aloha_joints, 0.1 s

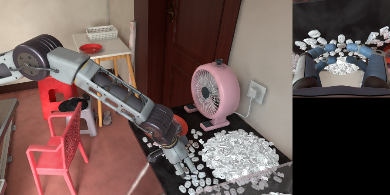R joints 28 62 58 22 40 -139, 1071 -331 115, 43 5 -90, -11 99 0, 23, tips 18 -19 131, 18 20 130, -18 20 130, -18 -20 130. Torso joints 333. Base. Camera 819 -847 760, 18 82 -54, 98 -21 1
[0.483, 1.088, 1.005, 0.387, 0.704, -2.420, 0.18, 0.018, -0.019, 0.131, 0.018, 0.020, 0.130, -0.018, 0.020, 0.130, -0.018, -0.020, 0.130, 0.333, 0.000, 0.000, 0.000]

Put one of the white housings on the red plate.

[0.484, 1.102, 1.003, 0.397, 0.696, -2.439, 0.19, 0.018, -0.019, 0.131, 0.018, 0.020, 0.130, -0.018, 0.020, 0.131, -0.018, -0.020, 0.131, 0.333, 0.000, 0.000, 0.000]
